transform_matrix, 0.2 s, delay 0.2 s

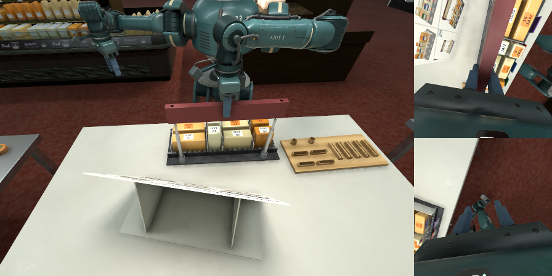R 300 -421 231, 0 1 -100, -59 -81 -1, 49. L 506 82 249, 1 2 -100, -97 -25 -1, 20. Base. Camera 947 125 595, -67 -16 -73, -21 98 -2
right matrix: 0.807 -0.591 0.001 0.300 -0.591 -0.807 0.007 -0.421 -0.004 -0.006 -1.000 0.231; gripper: 0.049
left matrix: 0.255 -0.967 0.005 0.506 -0.967 -0.255 0.019 0.082 -0.017 -0.010 -1.000 0.249; gripper: 0.020
base: 0.000 0.000 0.000

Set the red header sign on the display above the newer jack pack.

right matrix: 0.807 -0.591 0.001 0.300 -0.591 -0.807 0.007 -0.421 -0.003 -0.006 -1.000 0.231
left matrix: 0.255 -0.967 -0.003 0.505 -0.967 -0.255 0.015 0.081 -0.015 -0.001 -1.000 0.246; gripper: 0.014
